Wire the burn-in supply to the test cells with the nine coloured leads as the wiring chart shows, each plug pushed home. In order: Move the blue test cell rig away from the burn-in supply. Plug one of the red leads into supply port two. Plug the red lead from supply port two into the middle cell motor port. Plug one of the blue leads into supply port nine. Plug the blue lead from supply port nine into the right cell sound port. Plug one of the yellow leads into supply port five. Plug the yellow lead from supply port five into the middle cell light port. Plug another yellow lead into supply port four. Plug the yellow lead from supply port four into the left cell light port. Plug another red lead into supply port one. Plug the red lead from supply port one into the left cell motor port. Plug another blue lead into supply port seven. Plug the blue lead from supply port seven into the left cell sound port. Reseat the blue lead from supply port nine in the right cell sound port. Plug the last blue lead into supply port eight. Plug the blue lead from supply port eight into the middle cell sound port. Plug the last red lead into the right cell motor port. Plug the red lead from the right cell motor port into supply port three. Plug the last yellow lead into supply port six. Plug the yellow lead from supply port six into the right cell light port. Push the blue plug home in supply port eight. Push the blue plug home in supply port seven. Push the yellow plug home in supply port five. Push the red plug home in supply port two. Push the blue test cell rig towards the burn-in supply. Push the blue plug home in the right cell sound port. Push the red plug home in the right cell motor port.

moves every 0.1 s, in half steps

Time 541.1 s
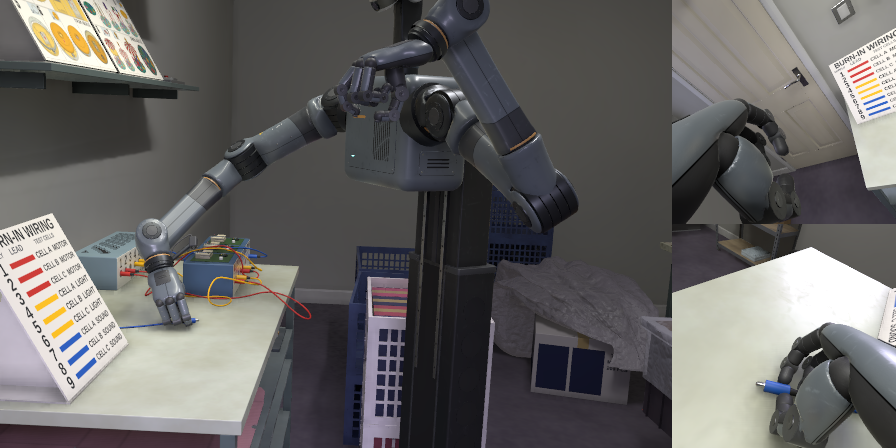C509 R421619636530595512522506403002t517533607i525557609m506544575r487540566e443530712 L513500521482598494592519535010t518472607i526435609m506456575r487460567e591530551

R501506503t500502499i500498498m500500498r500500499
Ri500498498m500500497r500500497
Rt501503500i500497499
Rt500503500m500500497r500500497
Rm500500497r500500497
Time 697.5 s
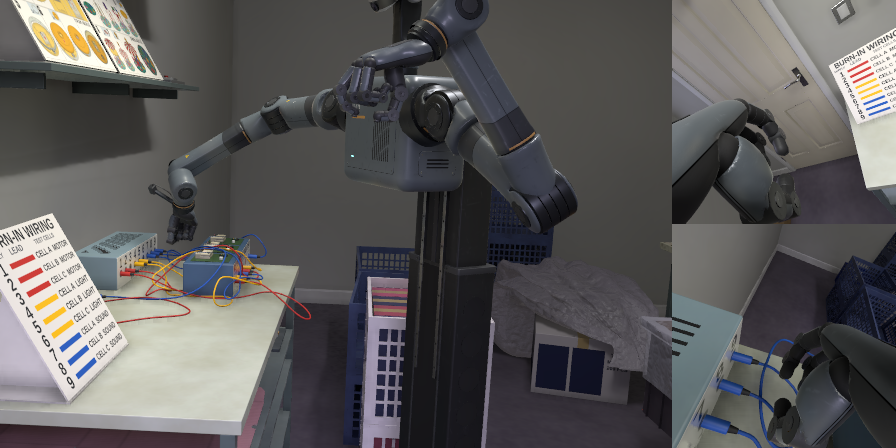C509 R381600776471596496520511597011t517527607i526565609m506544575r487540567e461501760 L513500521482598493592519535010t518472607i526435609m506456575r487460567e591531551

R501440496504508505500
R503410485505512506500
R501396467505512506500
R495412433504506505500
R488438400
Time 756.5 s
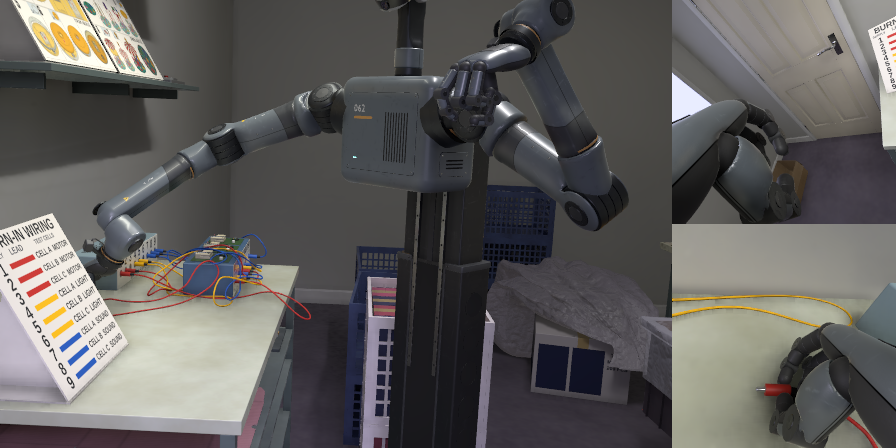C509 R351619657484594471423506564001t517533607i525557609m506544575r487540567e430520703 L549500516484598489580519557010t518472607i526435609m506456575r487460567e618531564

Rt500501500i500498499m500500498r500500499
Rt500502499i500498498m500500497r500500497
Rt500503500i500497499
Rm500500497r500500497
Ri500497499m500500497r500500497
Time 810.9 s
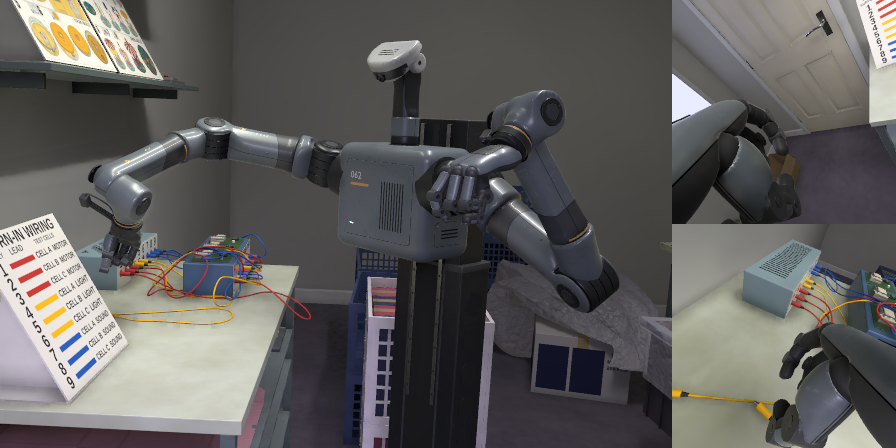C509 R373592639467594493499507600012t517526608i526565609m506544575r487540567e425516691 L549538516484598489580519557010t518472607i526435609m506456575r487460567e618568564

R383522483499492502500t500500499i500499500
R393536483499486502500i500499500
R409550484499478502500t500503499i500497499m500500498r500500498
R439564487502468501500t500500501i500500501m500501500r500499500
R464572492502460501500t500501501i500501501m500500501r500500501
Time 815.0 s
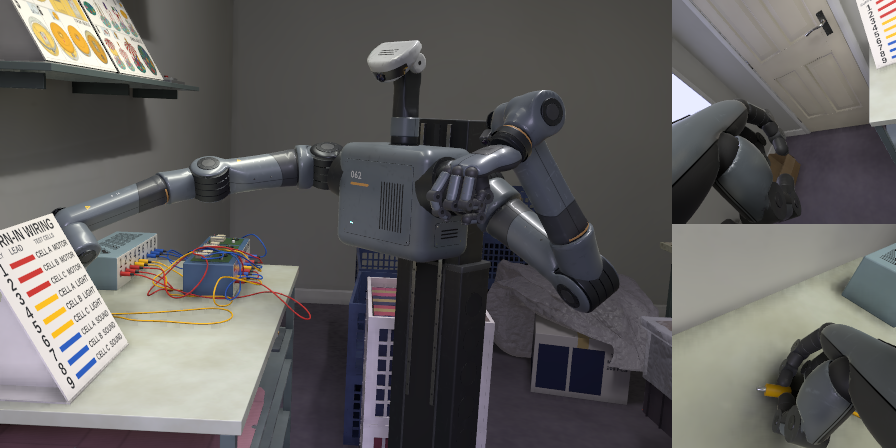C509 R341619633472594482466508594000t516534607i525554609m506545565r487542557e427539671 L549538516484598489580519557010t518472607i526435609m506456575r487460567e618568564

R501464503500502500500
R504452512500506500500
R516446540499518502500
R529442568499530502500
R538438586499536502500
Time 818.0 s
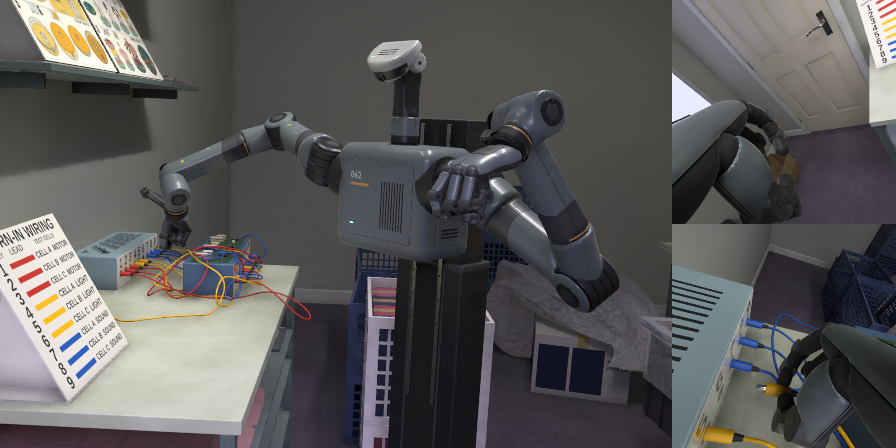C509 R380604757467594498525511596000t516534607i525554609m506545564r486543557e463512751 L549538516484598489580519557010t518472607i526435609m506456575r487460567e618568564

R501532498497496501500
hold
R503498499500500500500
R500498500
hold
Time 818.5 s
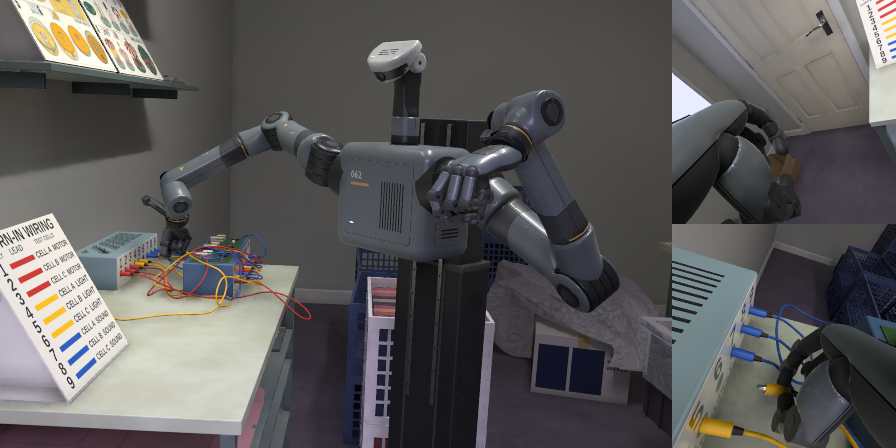C509 R381608757467594497524512596000t516534607i525554609m506545564r486543557e461512750 L549538516484598489580519557010t518472607i526435609m506456575r487460567e618568564

hold
hold
hold
hold
hold
Rt505513494
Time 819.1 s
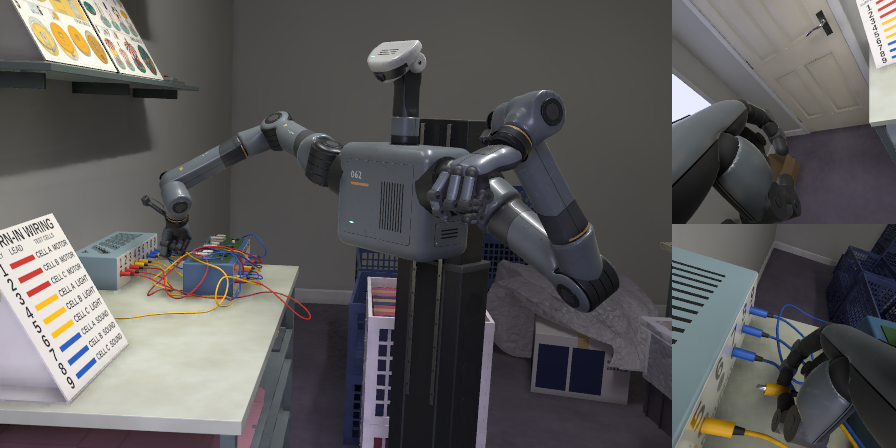C509 R381608757467594497524512596000t516534607i525554609m506545564r486543557e461512750 L549538516484598489580519557010t518472607i526435609m506456575r487460567e618568564

hold
R491508499499504502500t506519490i499482486
R476518500499512504500t506520489i499481485
R466520501501514506500
R464514500501510503500i499480485
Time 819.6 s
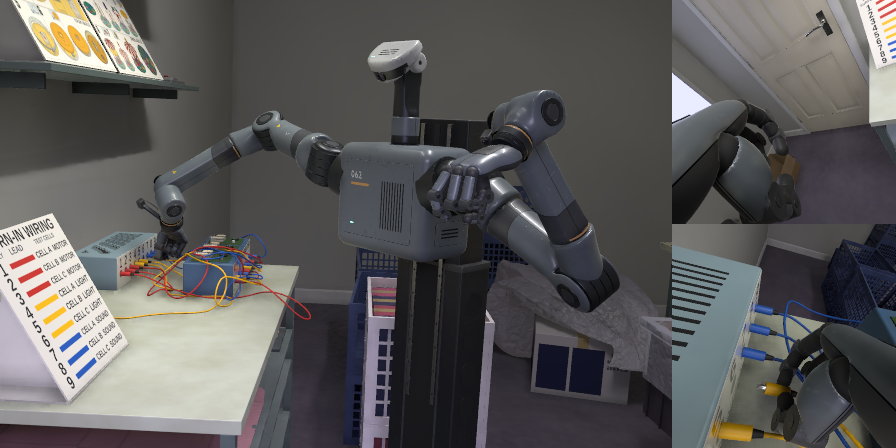C509 R376611757465593499530513594000t517534607i525554609m506545564r486543557e455512746 L549538516484598489580519557010t518472607i526435609m506456575r487460567e618568564

R477508499
R491502499t504521488
hold
hold
Rt504517491i499483488m500500499r500501499
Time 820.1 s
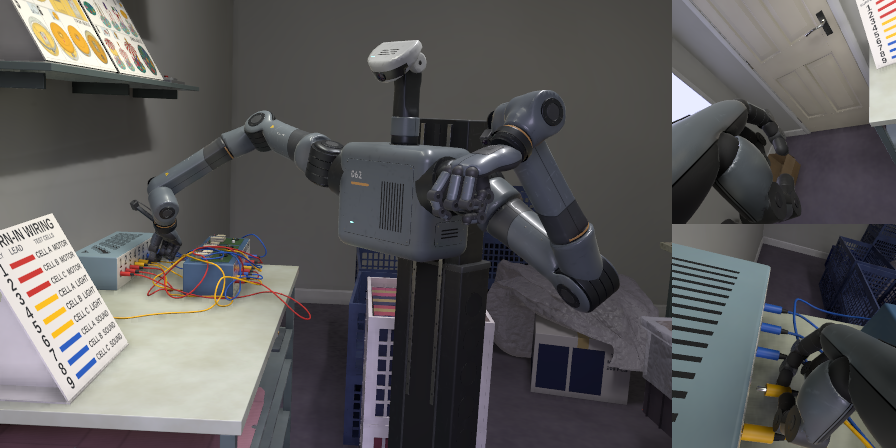C509 R373612757464593499532513594000t515535607i525554609m506545564r486543557e451512743 L549538516484598489580519557010t518472607i526435609m506456575r487460567e618568564

Rt504512494i499487492m500501498r500501498
Rt504510496i499489494r500501499
Rt504512495i499488492
Rm500500501r500500501
Rt504512494
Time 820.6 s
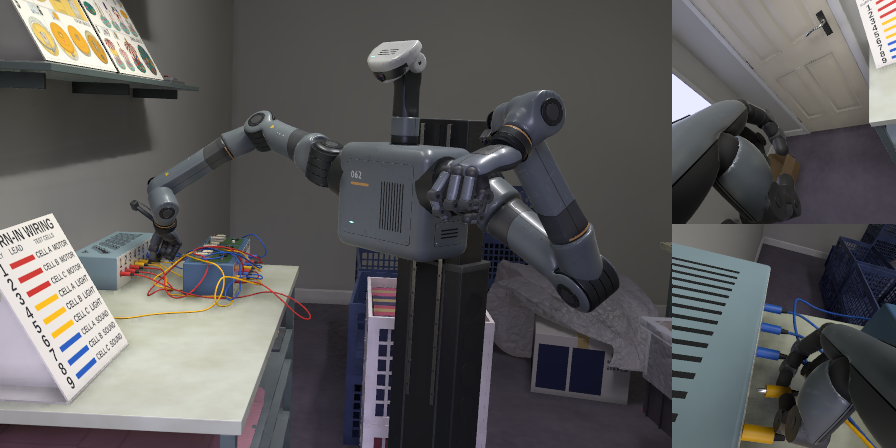C509 R373612757464593499532513594000t515535608i525554610m506546562r486544556e451512743 L549538516484598489580519557010t518472607i526435609m506456575r487460567e618568564

hold
hold
R497500501501504503500
R494500501501506503500
R490500500501508503500
R488500499501508503500
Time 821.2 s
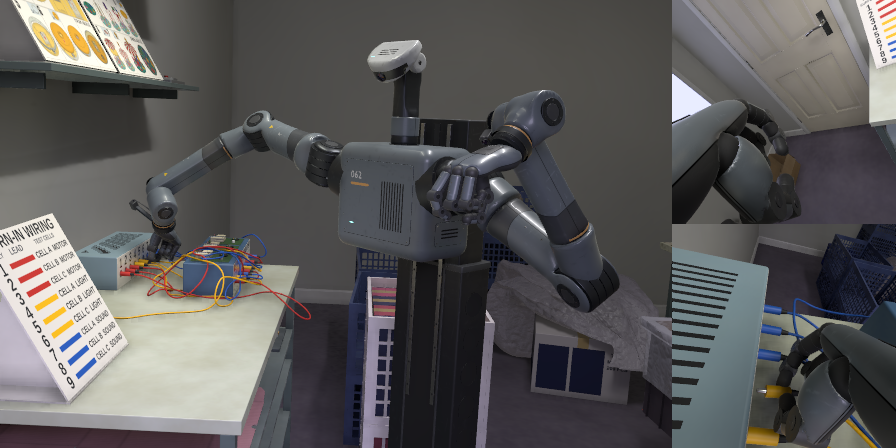C509 R372612758463593501536513592000t514535607i525554610m506546563r486544556e450512742 L549538516484598489580519557010t518472607i526435609m506456575r487460567e618568564

R485500497t505514493i499486490r500499500
R482502495t506516492i499484489
Rt506518490i498482487
Rt507519489i499480485
R492502494500500500500t507520488i498479484
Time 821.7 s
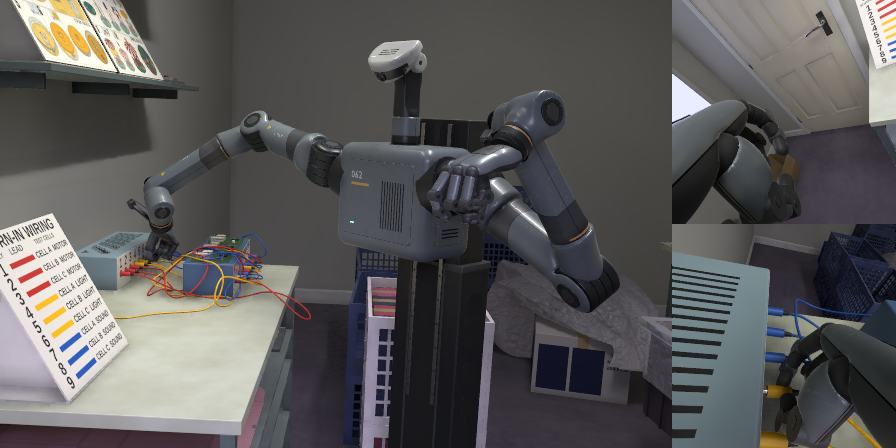C509 R371612758462593502538514592000t514535607i525554610m506546563r486543556e448512741 L549538516484598489580519557010t518472607i526435609m506456575r487460567e617568564

R490502493 L498500499
hold
hold
R490498493500498490500
R488496492498498482500
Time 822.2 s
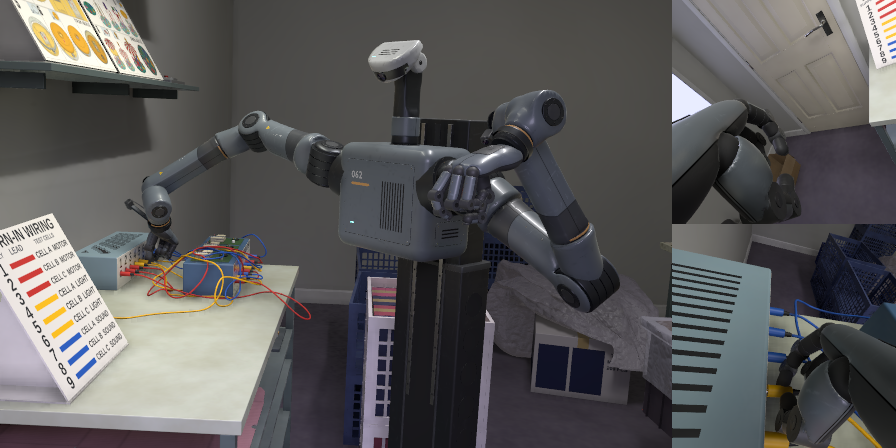C509 R370612758467595501539512591000t514536607i525554610m506546563r486543556e447512740 L550538516484598489580519557010t518472607i526435609m506456575r487460567e618568564

L496500499
R486498493498498496500e491508496
R484500491
R482500490
hold
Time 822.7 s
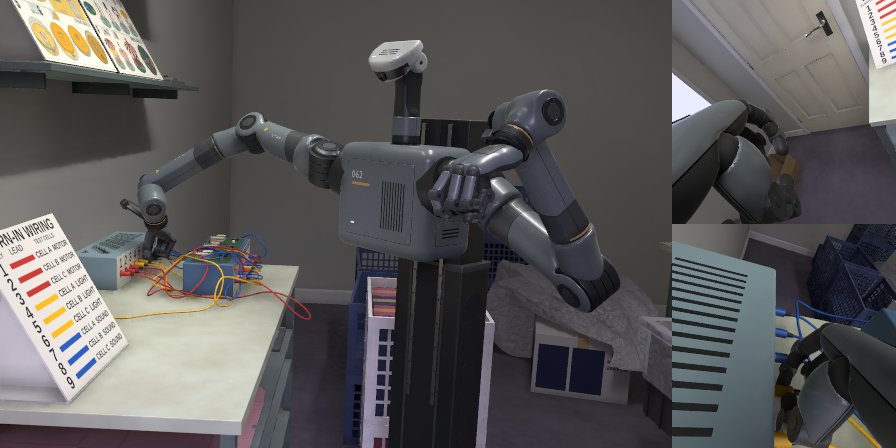C509 R370611758471596501539511591000t513536607i525554610m506546563r486543556e445513738 L550537516484598489580519557010t518472607i526435609m506456575r487460567e618568564

hold
R493502493
R501502496t507515492i499484488
R502502497t502505498i499494497
Rt499500500i500501500
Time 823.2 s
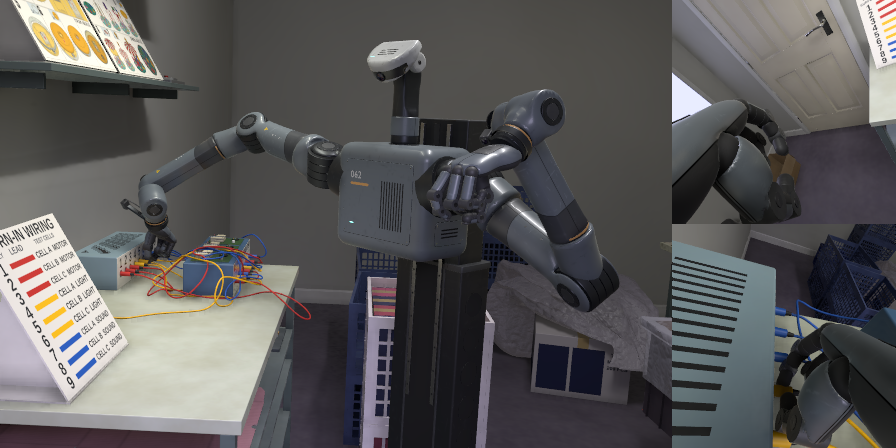C509 R370611758470596500538512592000t514536607i525555610m506546563r486543556e446513739 L549537516484598489580519557010t518472607i526435609m506456575r487460567e618568564

Rt499499500i500501500
Rt499498500i500501500
R498502499t499497499i500501499
Rt500493501i501506499m500499502r500499502 L496500499
Rt503492501i501507499m500498506r500499505
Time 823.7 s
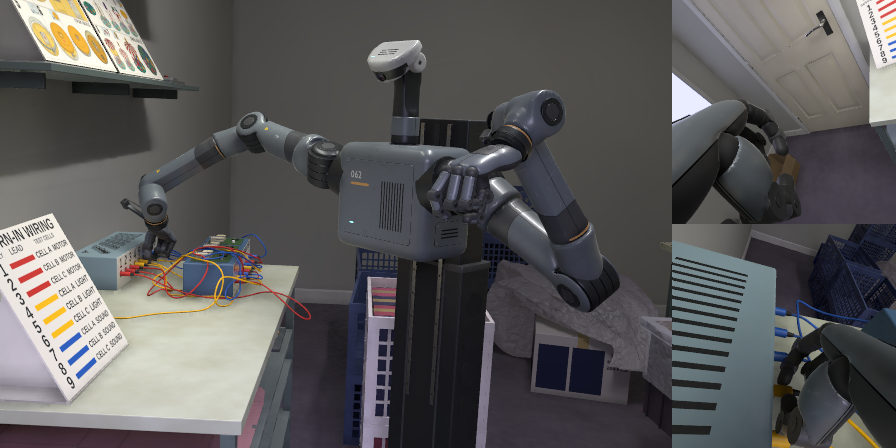C509 R370611758471596500538512592001t513534606i525558609m506545564r487542557e446513739 L549538516484598489580519557010t518472607i526435609m506456575r487460567e618568564

Rt504492501i501507499m500498507r500498507
Rt505492501m500499507r500498506 L500500500
R497504498m500500506r500499505
R495506497t502495501r500500504 L500500500
R495506497503496499500
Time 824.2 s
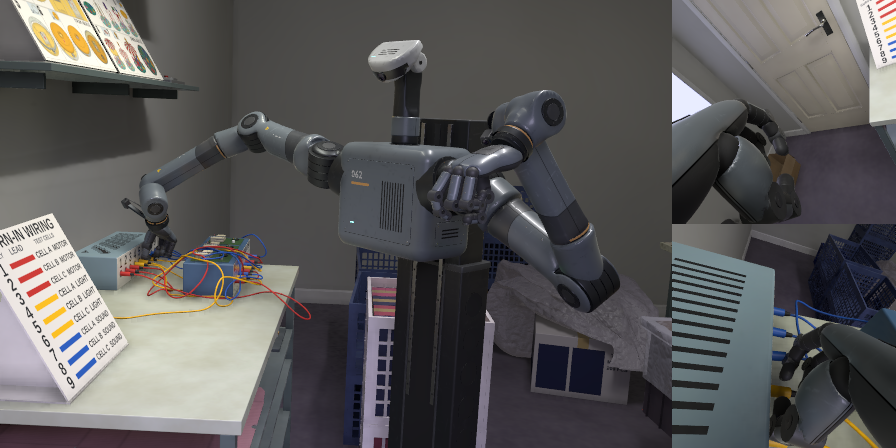C509 R370611758470595500538512592009t519528607i525563608m506543574r487540566e446513740 L549538516484598489580519557010t518472607i526435609m506456575r487460567e618568564

R498506496503488499500i500501501m500500501
R498506496501482498500m500500501
R499508497501480498500t499498500i500500501
R501506498500480500500t498499500
R501506498500484500500t497500500i500500501
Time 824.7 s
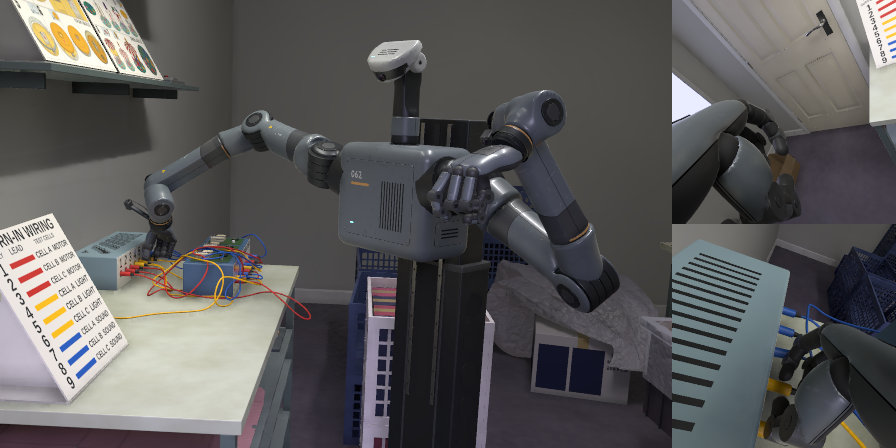C509 R370611757470595495523512597010t520527607i525563609m506543575r487540567e449512742 L549538516484598489580519557010t518472607i526435609m506456575r487460567e618568564

Ri500499501
R500506500501496498500t497501501
L497500501
R501504498t499503501i500494499
Rt499504500
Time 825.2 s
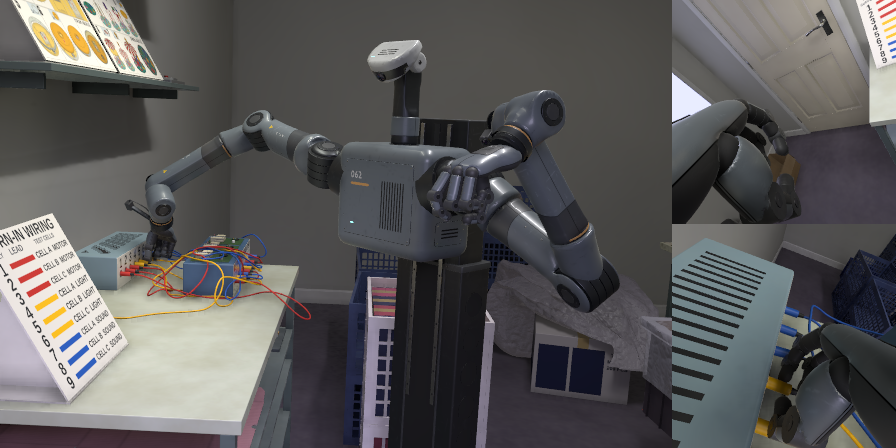C509 R370611756471596495520512597006t518529607i525560609m506543575r487540567e450512742 L549538516484598489580519557010t518472607i526435609m506456575r487460567e618568564

R500504500t500504500i500494499
Rt500504500i500501500
hold
Rt500504500
Rt500504500
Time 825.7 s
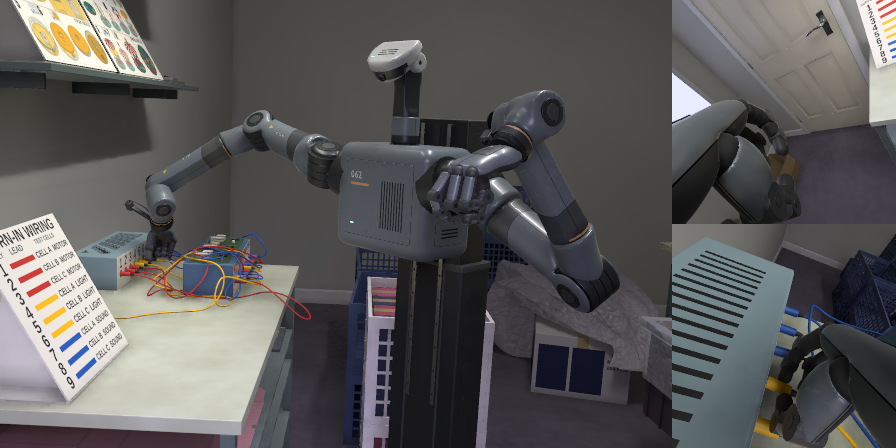C509 R370611756471596495520512597002t517534608i525560609m506543575r487540567e450512742 L549538516484598489580519557010t518472607i526435609m506456575r487460567e618568564

Rt500504500
Rt500500499i500499499
Rt501507496i499491495m500500499r500500499
Rt502514492i499484491m500500497r500500497
Rt503519489i498481488
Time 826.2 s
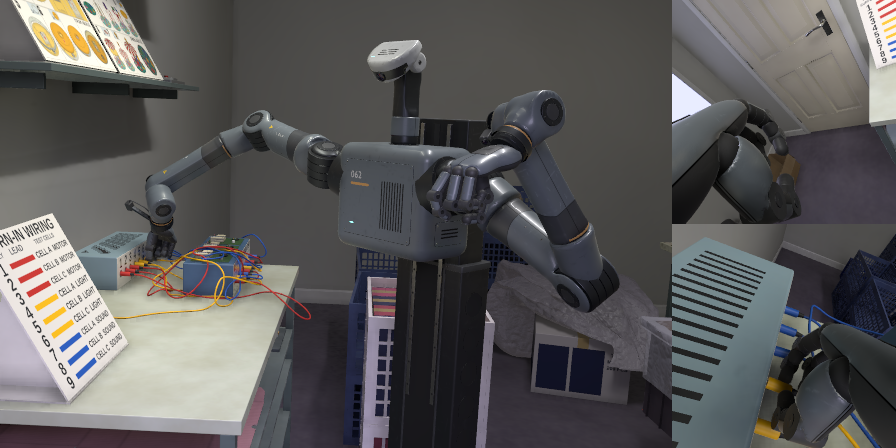C509 R370611757471596495521511597000t517537606i525558608m506544573r487541565e450512742 L549538516484598489580519557010t518472607i526435609m506456575r487460567e618568564

Rm500500497r500500497
Rt504518491i499482488m500500497r500500497
Rm500500497
Rm500500497r500500497
R499500497i498481487m500500497r500500497
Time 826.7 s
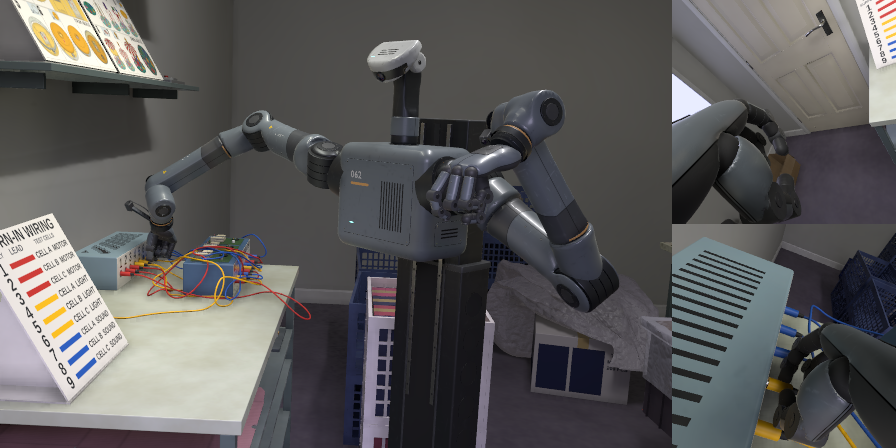C509 R370612757471596495521511597000t516538606i525558609m506544568r487541561e450512742 L549538516484598489580519557010t518472607i526435609m506456575r487460567e618568564

R498500496
R496498495m500500497r500501497
R493496493
R490496490
R488498489m500501498r500501499
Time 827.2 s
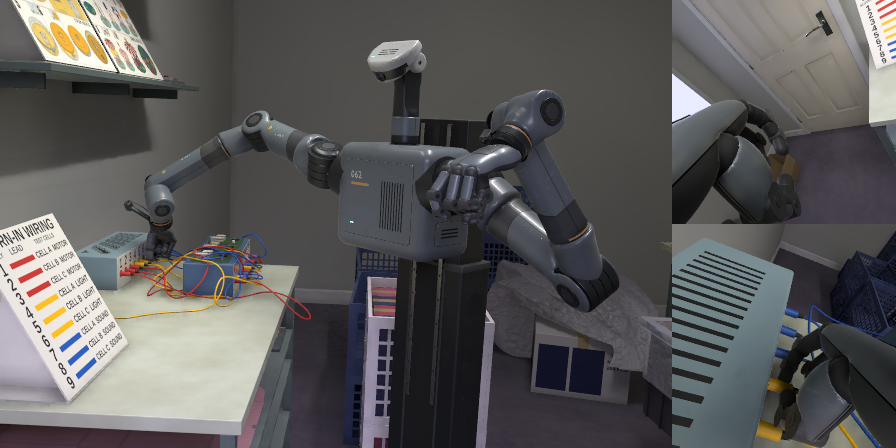C509 R370611757472596496521511597000t516539606i525558609m506544565r487542557e449512742 L549538516484598489580519557010t518472607i526435609m506456575r487460567e617568564

hold
R488498489 L499502497
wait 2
R489498488 L498500499
R487500484
R481500482
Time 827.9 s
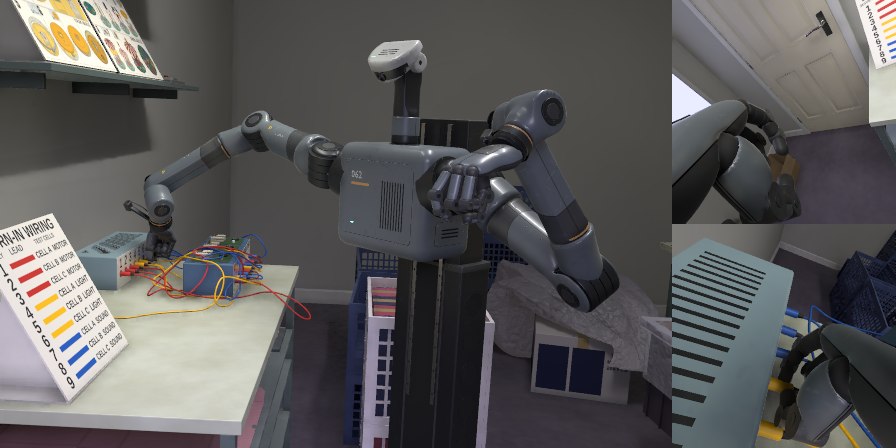C509 R370611757472596496522511597000t516539606i525558609m506545564r486542557e449512742 L549537516484598489580519557010t518472607i526435609m506456575r487460567e617568564

R474498482
R474498482
R478500483
R489502488
R498502492t504512493i499484490
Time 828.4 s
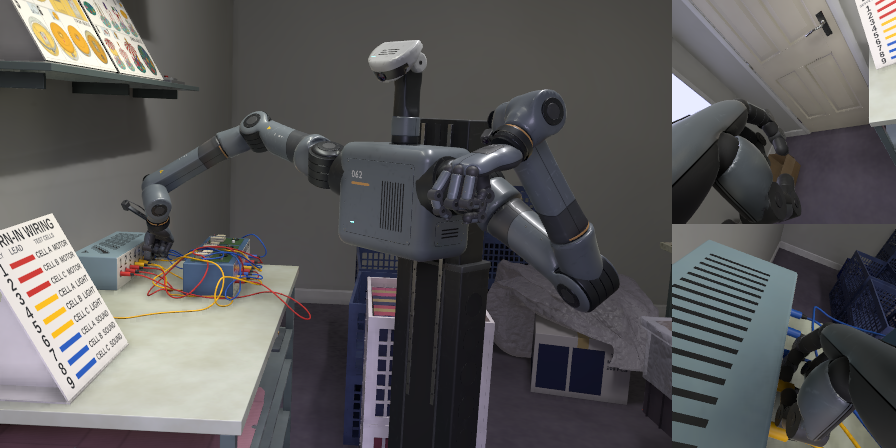C509 R368611757471596496522511597000t515540606i525559609m506545564r486542557e448512741 L549537516484598489580519557010t518472607i526435609m506456575r487460567e617568564

R498502492t501504498i499494497
R497502491t499500500i500501500
R497502493t499499500 L497502498
Rt499497500i500501500
Rt500496500i500500499
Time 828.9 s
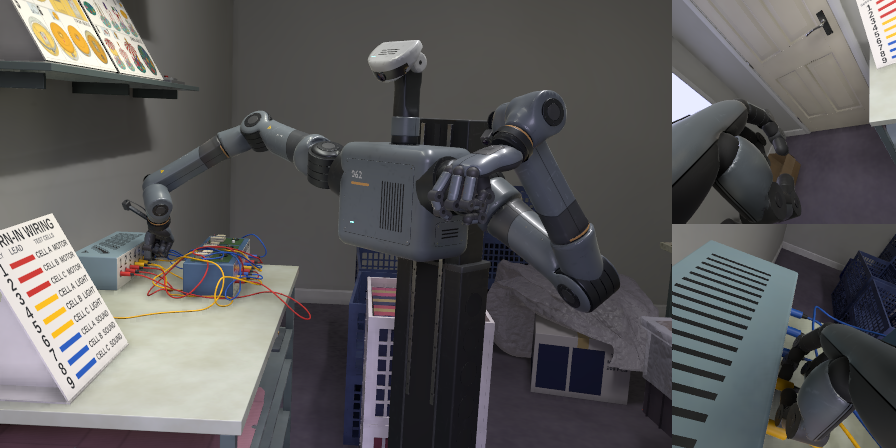C509 R369611756471596495521511597000t515539606i525562610m506545564r486542557e448512741 L550538516484598489580519557010t518472607i526435609m506456575r487460567e618568564

R498504496i500500499
Rt500495501 L497500498
R498500496
R499488497t499494501
R507472497t499492501i500502500m500500501
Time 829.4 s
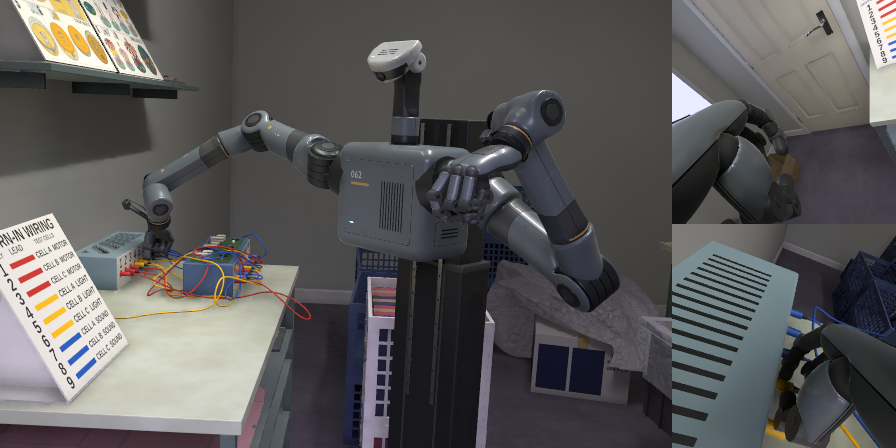C509 R369610756471596495520511597002t515535606i525563609m506545564r486542557e449512742 L549538516484598489580519557010t518472607i526435609m506456575r487460567e618568564

R530468499t500490501i500504500m500499505r500499505
R553472500t501494501i500503500m500500506r500498506
R558476501500502500500t502497501i500501500m500500506r500498508
R550482501m500500506
R527492499m500500505r500500504e528502516
